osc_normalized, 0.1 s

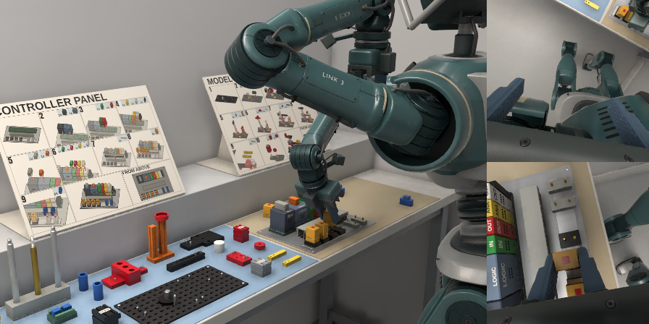R 336 -72 864, -10 -50 -86, -98 20 0, 27. L 165 155 1195, 0 0 -100, 0 -100 0, 110. Base. Camera -240 1248 1416, 52 -81 -28, -84 -54 0

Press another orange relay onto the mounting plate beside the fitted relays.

[-0.005, 0.003, -0.008, 0.000, 0.000, 0.000, 1.00, 0.000, 0.000, 0.000, 0.000, 0.000, 0.000, -1.00, 0.000, 0.000, 0.000]
